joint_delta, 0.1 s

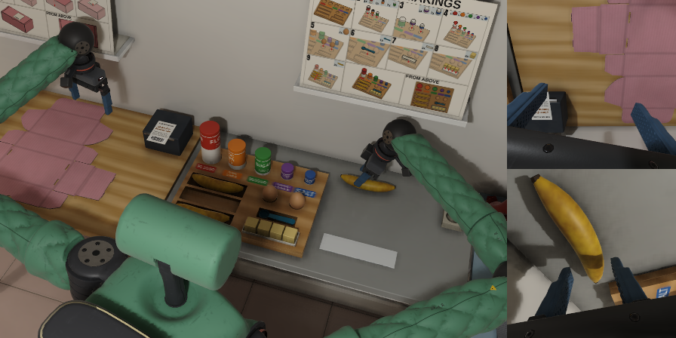R joints 95 41 -93 98 108 -73 -43, 802 -89 46, -5 37 -93, -99 -13 0, 50. L joints 83 95 -53 118 105 -115 27, 480 617 243, 0 0 -100, 0 100 0, 110. Torso joints 459. Camera -393 -442 1359, 58 35 -73, 52 -85 1

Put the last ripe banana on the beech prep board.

R490497498503490509504500
